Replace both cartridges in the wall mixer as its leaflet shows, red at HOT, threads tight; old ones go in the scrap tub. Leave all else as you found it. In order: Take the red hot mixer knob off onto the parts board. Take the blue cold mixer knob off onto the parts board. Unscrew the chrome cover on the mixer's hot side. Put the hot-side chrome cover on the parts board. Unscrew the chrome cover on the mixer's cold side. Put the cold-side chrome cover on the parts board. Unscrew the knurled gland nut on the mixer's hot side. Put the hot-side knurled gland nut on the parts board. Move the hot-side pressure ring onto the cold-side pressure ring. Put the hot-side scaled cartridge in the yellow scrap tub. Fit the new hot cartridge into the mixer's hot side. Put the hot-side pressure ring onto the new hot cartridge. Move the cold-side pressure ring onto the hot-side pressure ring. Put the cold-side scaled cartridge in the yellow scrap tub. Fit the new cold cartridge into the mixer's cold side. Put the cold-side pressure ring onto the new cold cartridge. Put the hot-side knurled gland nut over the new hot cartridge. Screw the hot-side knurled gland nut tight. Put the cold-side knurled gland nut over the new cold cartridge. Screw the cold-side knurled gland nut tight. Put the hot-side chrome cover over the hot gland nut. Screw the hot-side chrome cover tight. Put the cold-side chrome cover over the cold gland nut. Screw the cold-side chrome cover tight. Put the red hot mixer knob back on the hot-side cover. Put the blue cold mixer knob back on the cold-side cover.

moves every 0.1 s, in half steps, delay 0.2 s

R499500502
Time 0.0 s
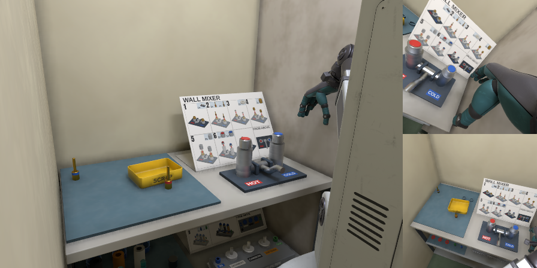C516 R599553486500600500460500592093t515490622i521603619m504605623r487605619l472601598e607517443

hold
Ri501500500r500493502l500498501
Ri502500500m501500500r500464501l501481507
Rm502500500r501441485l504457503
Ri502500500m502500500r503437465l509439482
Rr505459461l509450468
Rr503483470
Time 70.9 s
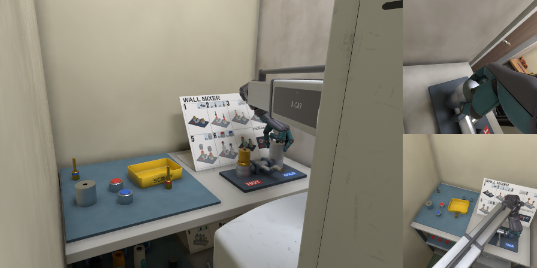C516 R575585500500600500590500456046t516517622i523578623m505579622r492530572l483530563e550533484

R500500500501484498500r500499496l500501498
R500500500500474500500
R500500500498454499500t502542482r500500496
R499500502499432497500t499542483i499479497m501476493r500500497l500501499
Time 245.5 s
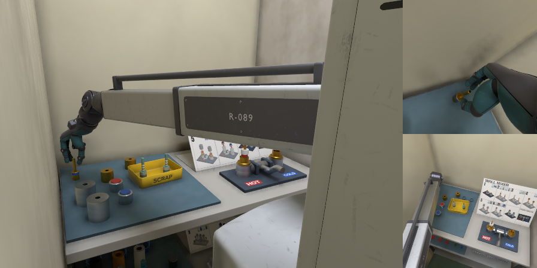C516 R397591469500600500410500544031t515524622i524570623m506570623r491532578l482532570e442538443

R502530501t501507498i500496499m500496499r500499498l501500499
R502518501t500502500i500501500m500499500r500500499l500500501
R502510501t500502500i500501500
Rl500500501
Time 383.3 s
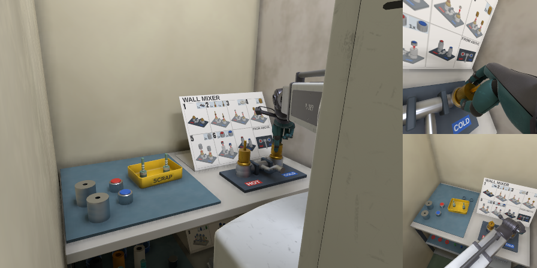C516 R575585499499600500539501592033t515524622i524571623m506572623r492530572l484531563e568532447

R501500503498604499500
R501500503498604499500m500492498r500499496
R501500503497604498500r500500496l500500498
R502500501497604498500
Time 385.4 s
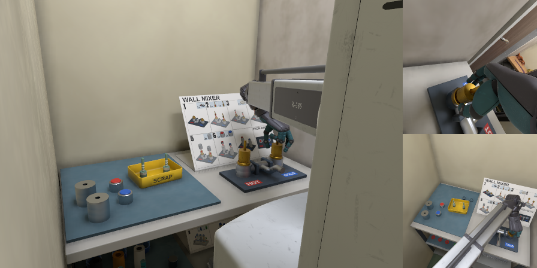C516 R575585499500600500589500454052t515514622i524581623m506581623r492530575l482531566e550533485

R498498499501410498500
R498498499503400499500l500500503
R498500499502398501500
R498500499502396501500
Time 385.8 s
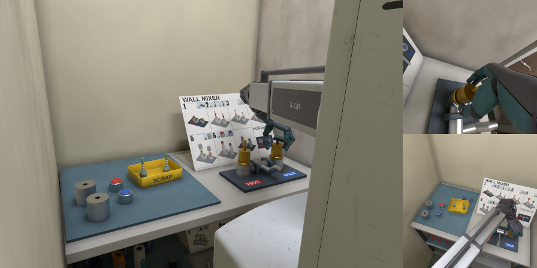C516 R575585500500600499598500517053t515514622i524581623m506581623r491531578l482532570e550532467

R498500499502396501500
R498500499503396499500
R500500500503396499500
R500500500503396502500
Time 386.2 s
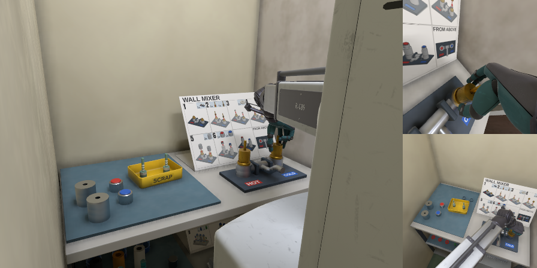C516 R575585499500600498567501574053t515514622i524581623m506581623r491531578l482532570e557532454

R501500498502398504500
R503500499501398503500t500503500i500498500m500497500
R502498501502398501500t500505500i500495500m500495500
R501498503501400503500
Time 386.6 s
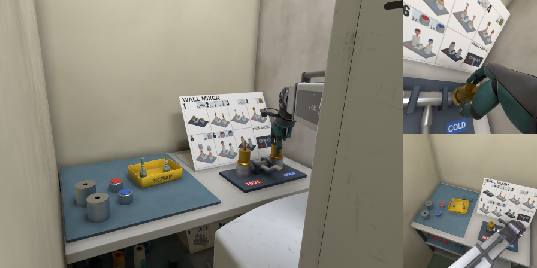C516 R575585499501600499490501599052t515514622i524581623m506581623r491531578l482532570e577532448

R502500501501410503500i500495500m500495500
R502500501501426503500i500495500m500495500
R499500502500448504500i500495500
R499500502498470503500t500502500i500495500m500495500
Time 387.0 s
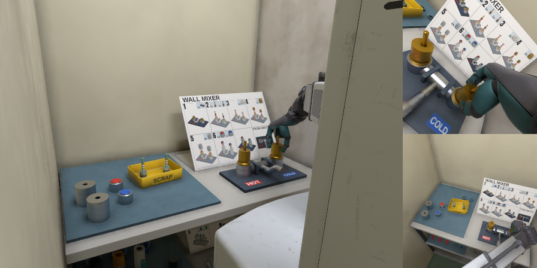C516 R575585499501600500432501573041t515518622i524575623m506575623r491531578l482532570e590532456

Rt500504500i500494500m500501500
R500500500499504502500t500505500i500498500m500501500
R500500500500518500500t500505500i500499500
R500500500500532500500t500503499i500496499m500498499
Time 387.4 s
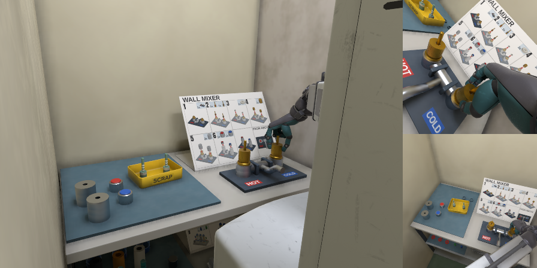C516 R575585499500600500424500565036t515521622i524571623m506574623r491531578l482532570e592532460

R499500502500552500500t501508498i499491499m500494499r500499497l501500498
R499502502498574499500t502514496i498488498m500491498r500499496l502499496
R499502502498590499500t502516496i498488498m500490498
R499502502500600500500r500499496l502499496
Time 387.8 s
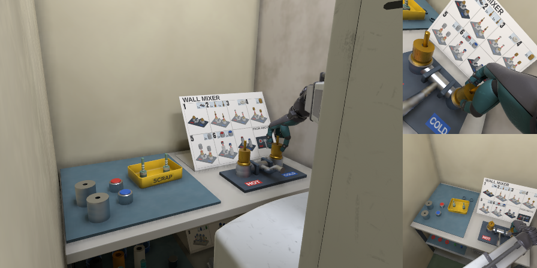C516 R575585499500600499452501588033t515523622i524570623m506572623r491531577l482532569e586532453

R499500502501604498500r500499496l501499496
R499500502501604498500r500499496
R499502502499602497500r500499496l501499496
R499502502499604497500r500499496l501500496
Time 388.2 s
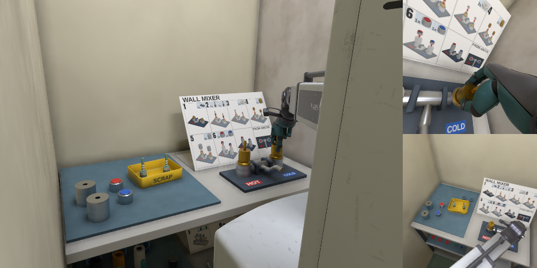C516 R575585499499600499523501597032t515523622i524570623m507572623r492530573l483530563e570532447

R501502503499606497500
R502502501499604497500t503515496r500499496
R502502501498604499500r500499496l500500498
R502502501498604499500
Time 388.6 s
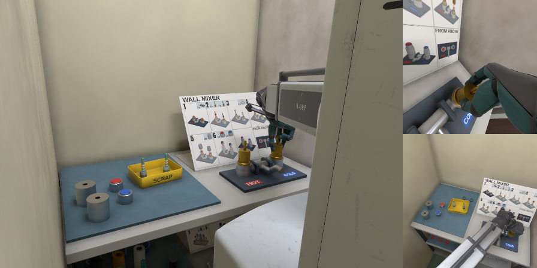C516 R575585499499600500577500563032t515523622i524569623m507572623r492529569l484530560e558532452

R499502502496604500500
R500502500496602500500m499492498r500500497l500501499
R500502500497592501500
R500502500497574501500t501509498i499494499m500495499r500500499
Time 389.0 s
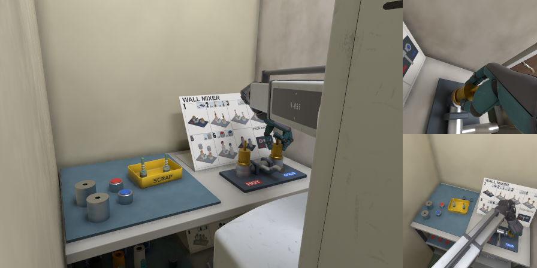C516 R575585500500600501600501494032t516523622i524569623m507572623r492528567l483530558e549533470

R499502502497552501500t500502500i500499500m501499500r500500501l500499501
R499502502497530501500t500499500i500501500m501501500l500499501
Rm500501500
R499502502497496501500t500499500i500501500m500501500
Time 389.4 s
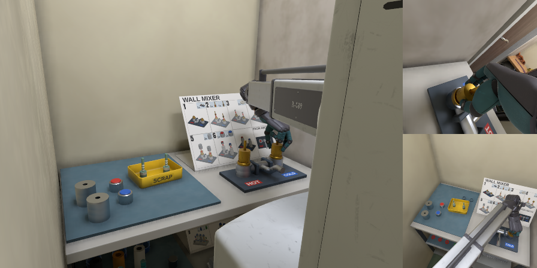C516 R576585499500600501585500448035t515522622i525570623m507573623r492528566l483530557e551533486

R499500502500484500500t500499500i500501500m500501500
R499500502500468500500t500496500i500504500m500504500
R498500499500446500500t500493499i499511499m500508499r500501504l500501504
R498500499500426500500t500493500m500508500r500501506l500500505
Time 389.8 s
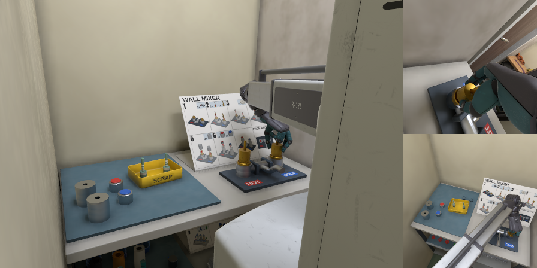C516 R575585500500600500589500454037t516521622i525572623m507574623r492528566l483530557e550533485

R498498499500410500500i499506500m500504500l500501510
R497500501500400500500t499498500i500501500r499502507l500501509
R497500501503396499500r499502505
R498500499503396499500r499502504l500502504
